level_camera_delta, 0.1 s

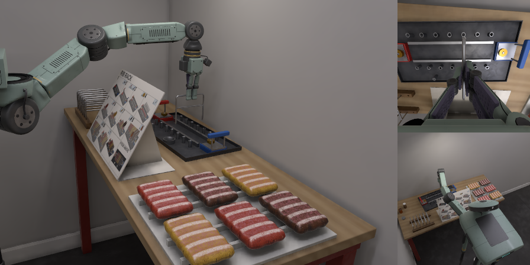R -17 336 1374, 0 100 0, 52 0 -85, 4. Base. Camera 505, 2 34 94, 100 -5 0

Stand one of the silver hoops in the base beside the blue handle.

R535508457499499500496 B500500500
